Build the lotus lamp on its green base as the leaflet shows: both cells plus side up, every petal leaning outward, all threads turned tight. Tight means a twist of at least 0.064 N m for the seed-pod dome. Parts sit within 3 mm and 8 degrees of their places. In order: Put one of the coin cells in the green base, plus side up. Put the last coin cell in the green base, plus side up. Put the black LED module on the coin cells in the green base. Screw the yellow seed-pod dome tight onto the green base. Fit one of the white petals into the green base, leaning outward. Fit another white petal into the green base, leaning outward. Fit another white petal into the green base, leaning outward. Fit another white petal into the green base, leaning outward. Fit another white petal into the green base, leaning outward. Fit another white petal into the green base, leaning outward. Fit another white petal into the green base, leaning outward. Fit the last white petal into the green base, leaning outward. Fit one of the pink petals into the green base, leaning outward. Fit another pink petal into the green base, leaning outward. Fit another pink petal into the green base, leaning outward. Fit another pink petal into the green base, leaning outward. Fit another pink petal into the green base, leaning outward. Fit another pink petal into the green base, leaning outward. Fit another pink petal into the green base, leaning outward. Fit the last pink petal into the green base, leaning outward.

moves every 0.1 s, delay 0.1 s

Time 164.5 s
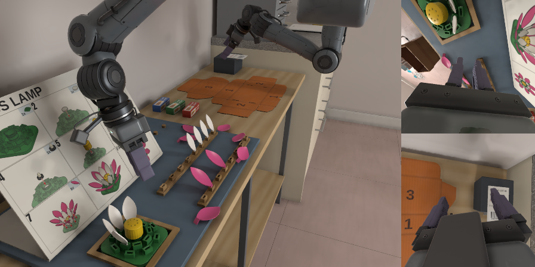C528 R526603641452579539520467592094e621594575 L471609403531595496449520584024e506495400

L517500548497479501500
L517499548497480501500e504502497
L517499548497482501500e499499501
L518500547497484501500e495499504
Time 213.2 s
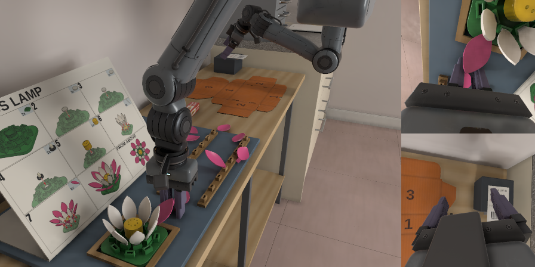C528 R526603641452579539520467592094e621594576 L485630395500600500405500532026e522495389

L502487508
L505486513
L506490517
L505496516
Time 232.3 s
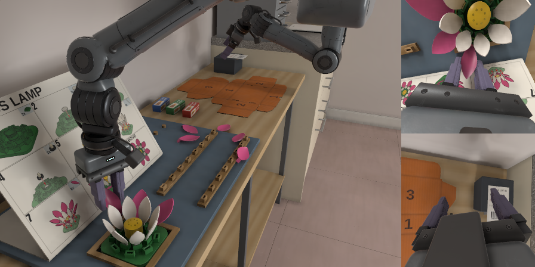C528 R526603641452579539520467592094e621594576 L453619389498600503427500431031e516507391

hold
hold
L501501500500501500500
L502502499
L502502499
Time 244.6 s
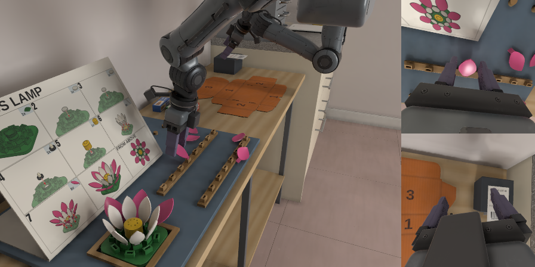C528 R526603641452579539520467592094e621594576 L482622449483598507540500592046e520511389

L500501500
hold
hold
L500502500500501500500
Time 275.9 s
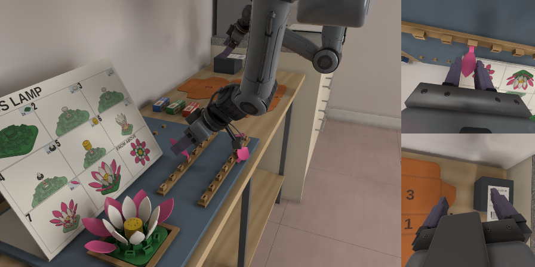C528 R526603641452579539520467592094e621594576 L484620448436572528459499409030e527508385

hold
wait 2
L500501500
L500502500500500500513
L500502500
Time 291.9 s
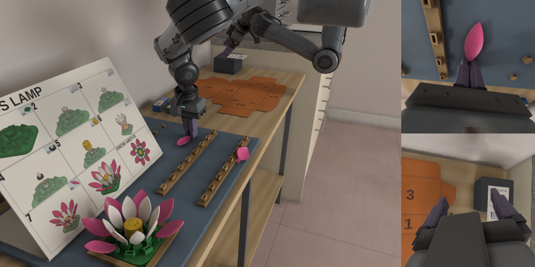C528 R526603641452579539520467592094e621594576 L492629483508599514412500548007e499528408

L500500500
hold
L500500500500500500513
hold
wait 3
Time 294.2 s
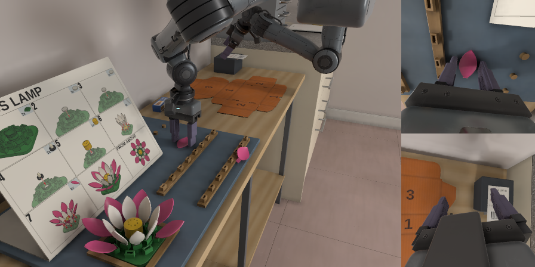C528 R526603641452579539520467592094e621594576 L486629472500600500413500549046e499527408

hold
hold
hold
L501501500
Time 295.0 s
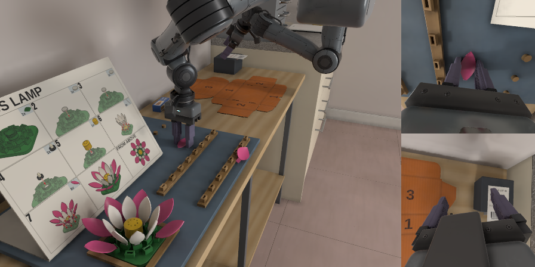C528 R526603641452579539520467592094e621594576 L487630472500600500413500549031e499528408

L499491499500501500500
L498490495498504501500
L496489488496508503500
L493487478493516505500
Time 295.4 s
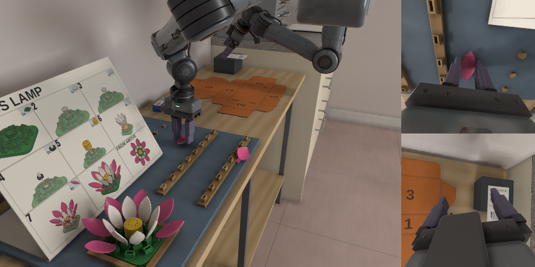C528 R526603641452579539520467592094e621594576 L486627472500600500413500550031e499526407

L490487467490523508500
L486487458489530512500
L485488454489534514500
L486491457491531514500
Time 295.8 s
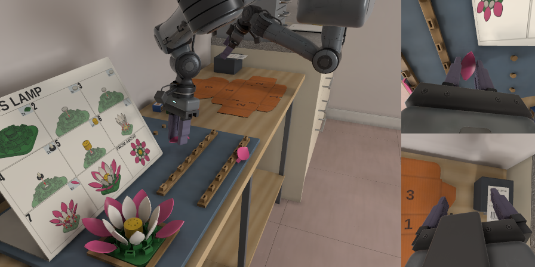C528 R526603641452579539520467592094e621594576 L482621458485598488436499577031e504521401

L488494464494527513500
L488495469496525512500
L489496471497524512500e542470478
L489497472498523512500e538474484
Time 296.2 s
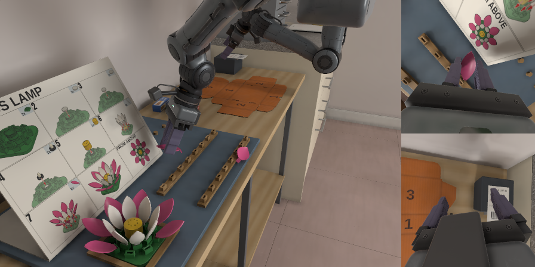C528 R526603641452579539520467592094e621594576 L477618443463592489469499595031e521508388

L489497474500523512500
L488498471502526514500
L487499466503529516500
L489499469503527515500
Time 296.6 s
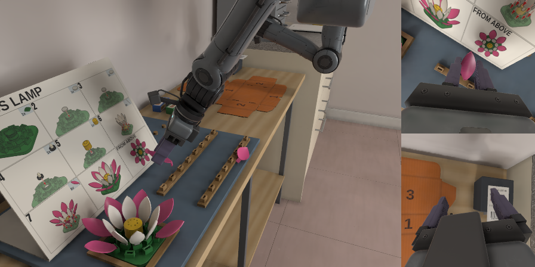C528 R526603641452579539520467592094e621594575 L472617429444583506509499600031e534498383

L493501477503521511500
L498504487503513507500
L503505494
L504505498
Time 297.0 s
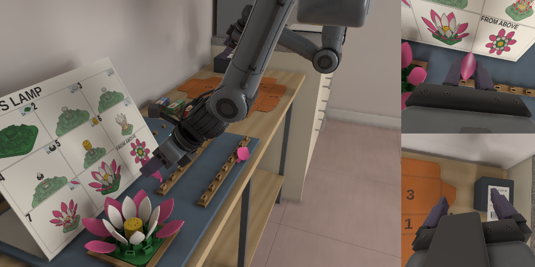C528 R526603641452579539520467592094e621594575 L468617418436573526538500592031e535497383

hold
hold
hold
L500501500
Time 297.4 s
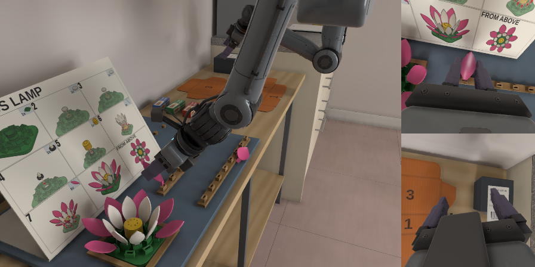C528 R526603641452579539520467592094e621594576 L469618418436571528540500592031e534498384

L499501500500499500500
L499502500
L500502500
L501503500
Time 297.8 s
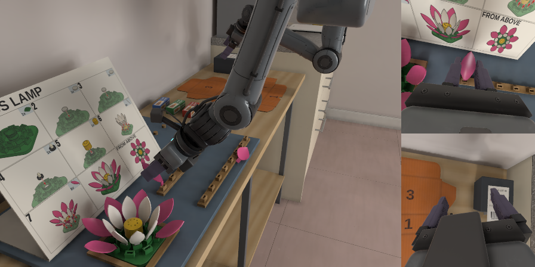C528 R526603641452579539520467592094e621594576 L469619418436571528540500592031e534498384

L501503500
L500504500
L500504500
hold
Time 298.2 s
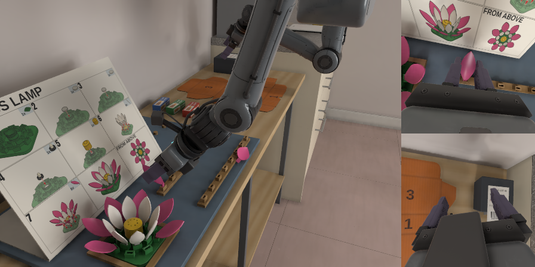C528 R526603641452579539520467592094e621594576 L469621417436571528540500592031e533499384

hold
hold
L500501500
L500503500500500500512
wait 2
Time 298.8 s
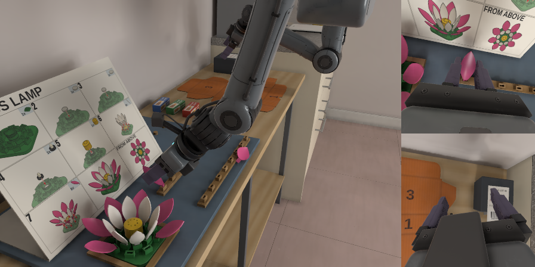C528 R526603641452579539520467592094e621594576 L469621418436571528540500592031e532500384

L500500500
hold
hold
L499499500
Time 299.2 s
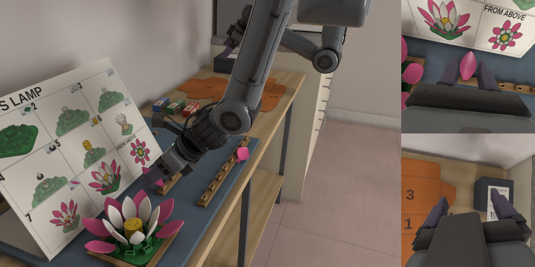C528 R526603641452579539520467592094e621594576 L469622418436571528540500592043e532500384

L498492501
L496484502e513490497
L495483501499497499500
L496487500499492498503
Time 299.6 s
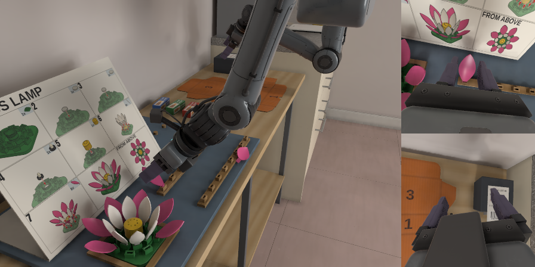C528 R526603641452579539520467592094e621594575 L468618418436571528539500592043e535498383

L497492499499484496500
L498496498499476493500
L498498497499468490500
L499498496500463489500
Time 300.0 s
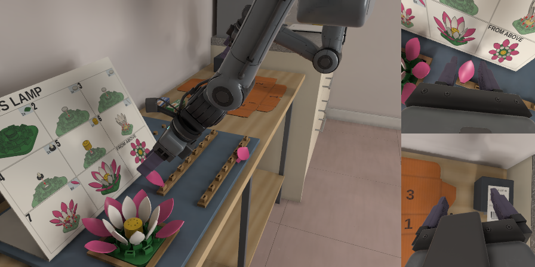C528 R526603641452579539520467592094e621594575 L467614418435575515522500597046e538495383

L500497496501463490500
L501498496502465490500
L502499497503466490500
L502499497505464491500
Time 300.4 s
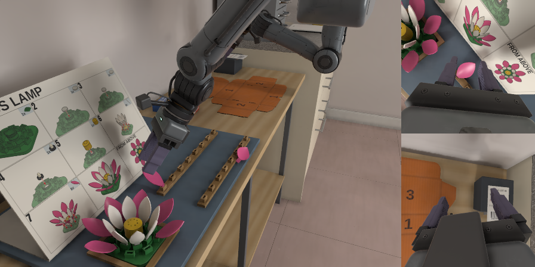C528 R526603641452579539520467592094e621594575 L467613416451585482464499593046e534498384

L503499497506461491500
L505500498508459491500
L505500500509458492500
L505502501510458494500
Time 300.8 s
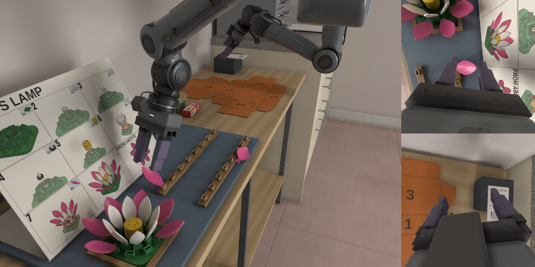C528 R526603641452579539520467592094e621594576 L468613415476592470419499559046e523506388

L504502503511458496500
L503503503512458498500
L502503503512458500500
L501504503512458502500
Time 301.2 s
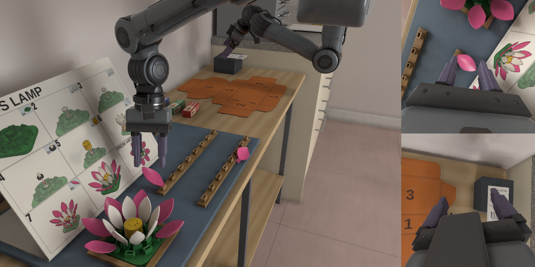C528 R526603641452579539520467592094e621594575 L470613416500598479400499499046e518509390

L500504504511458504500e511497493
L499505503510459506500e514496492
L498505503510460507500e516495492
L497504502508464507500
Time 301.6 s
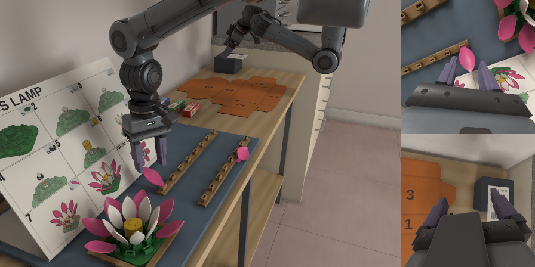C528 R526603641452579539520467592094e621594576 L470615417502600496420499439046e523507388

L497503501505471507500
L498502501503479505500
L499502501502487503500
L499501500501494502500
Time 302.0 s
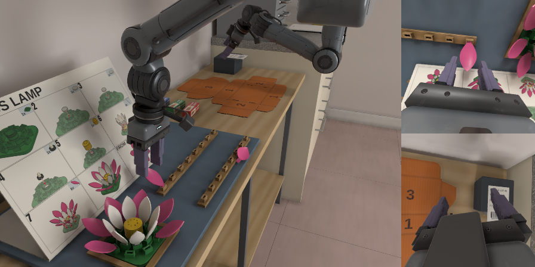C528 R526603641452579539520467592094e621594575 L469617418492600504455500411046e528505385

hold
hold
hold
L500506500
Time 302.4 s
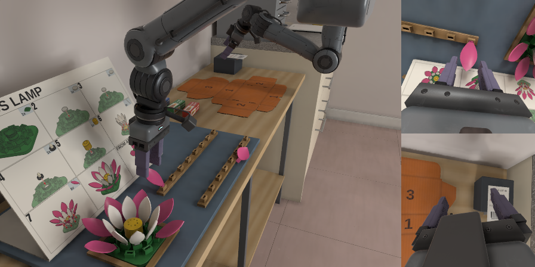C528 R526603641452579539520467592094e621594575 L469617418490599504460500408046e529505385

L500513501500500501500
L499514501
L499510501500500500483
L499506500
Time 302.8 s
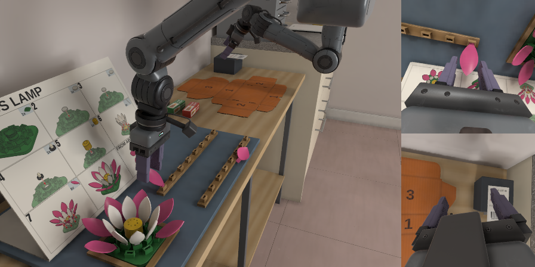C528 R526603641452579539520467592094e621594575 L469620418489599504460500408046e527506386

hold
hold
hold
hold
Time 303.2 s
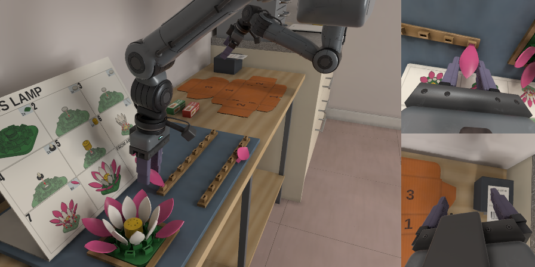C528 R526603641452579539520467592094e621594575 L468623418489599504460500408036e526507386

L500499500
L500495500
L500491500
L500489500
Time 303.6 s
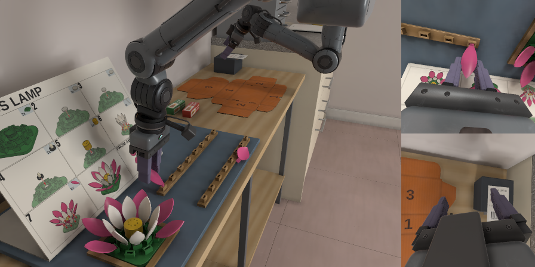C528 R526603641452579539520467592094e621594575 L468622418489599504460500408031e526506386

L501488500
L502488498500503500500
L505488494500508501500
L512488487500517501500
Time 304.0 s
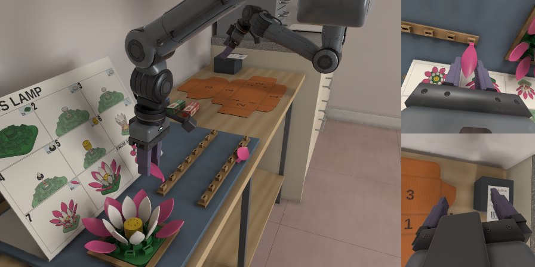C528 R526603641452579539520467592094e621594575 L469617418489599504459500409031e529505385

L518489479500525500500e524488493
L523488473501533500500e529485493
L527486469501539501500e530482495
L526487467501541501500e526480497
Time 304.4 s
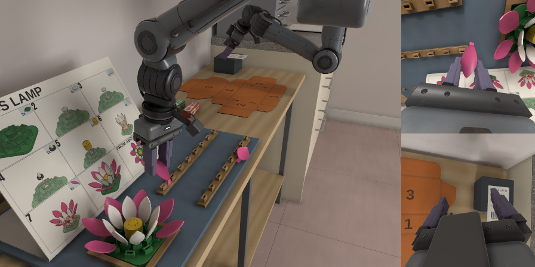C528 R526603641452579539520467592094e621594576 L476611409491599509429500430031e539499382

L524490468501542500500e516482500
L520492469501543500500e507484502
L517495470501542500500e503487502
L515498470501542500500
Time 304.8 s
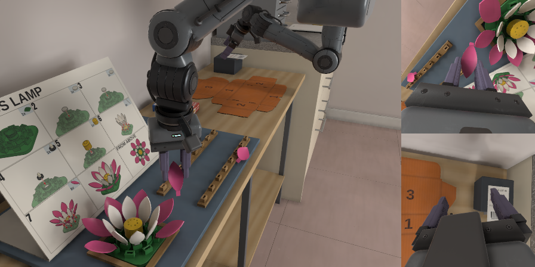C528 R526603641452579539520467592094e621594576 L487606395498599514401500486031e547491382

L512500471501542500500
L508502472501542500500
L506504473500542499500
L504506474500543499500
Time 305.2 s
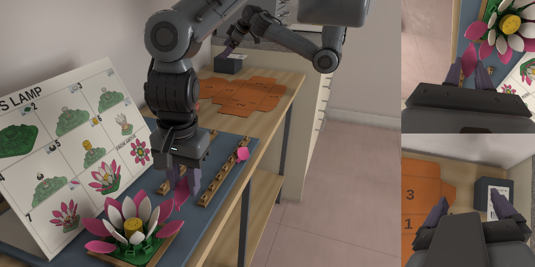C528 R526603641452579539520467592094e621594576 L492606384506599515408499540031e543487383

L501507475501543499500
L497508476501543499500
L495509477500542499500
L493509478500542499500e483510504
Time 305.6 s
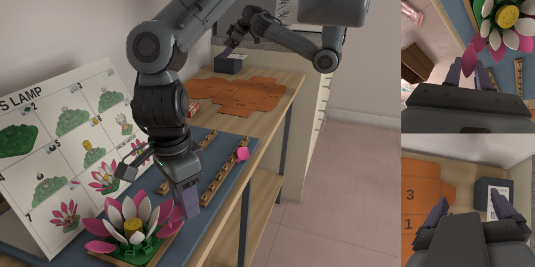C528 R526603641452579539520467592094e621594576 L493609372515598509451500587031e533488386

L491509480500542499500e487511503
L489509483500542499500
L487508485499542499500
L486507487499539500500
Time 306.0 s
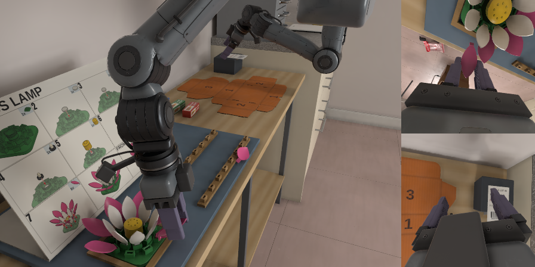C528 R526603641452579539520467592094e621594576 L489613363519598498512499599031e526493388

L487506490499535500500
L490506493499527500500
L491506496500518500500
L493506500500510500500
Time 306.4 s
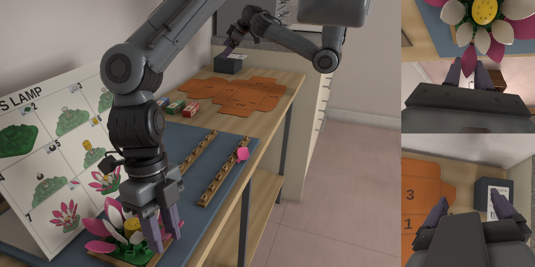C528 R526603641452579539520467592094e621594576 L483616358515598486566500575031e522495389

L495505503
L498503503
hold
L500500500
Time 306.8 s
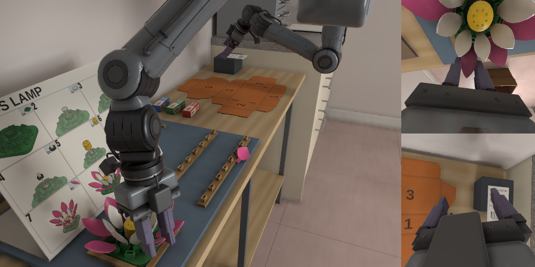C528 R526603641452579539520467592094e621594576 L481618358514598485573500569031e521497389

hold
hold
L499502501
L498503502
L499503502
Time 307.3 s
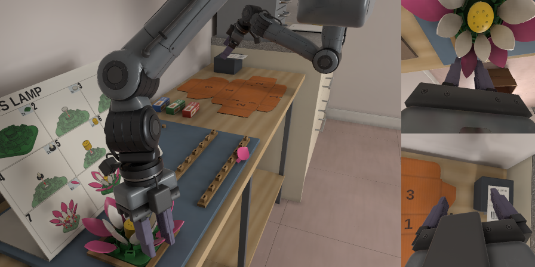C528 R526603641452579539520467592094e621594576 L481619359514598485573500569031e521497389

L500502501
L500502500
L500503500500501500500
L500504500
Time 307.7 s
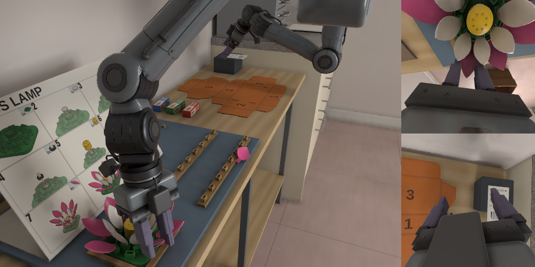C528 R526603641452579539520467592094e621594576 L480620359514598485573500569031e521498389

L500503500
hold
hold
L500502500
L500503500500500500512
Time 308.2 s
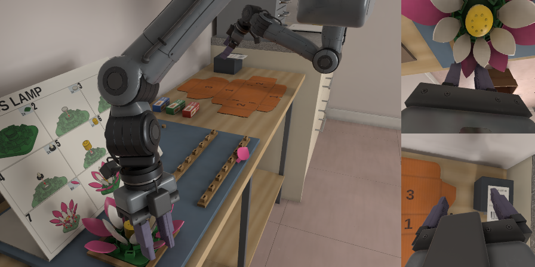C528 R526603641452579539520467592094e621594576 L480621359514598485573500568031e520499389

L500503500
hold
hold
hold
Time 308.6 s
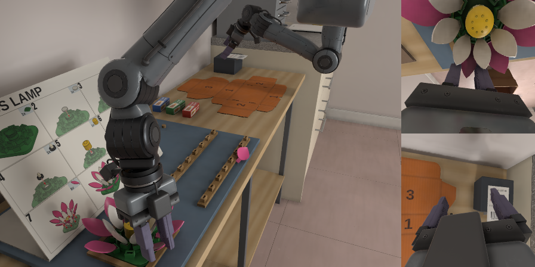C528 R526603641452579539520467592094e621594576 L480622359514598485573500568031e520500389

hold
L500498500
L501492498
L503486497
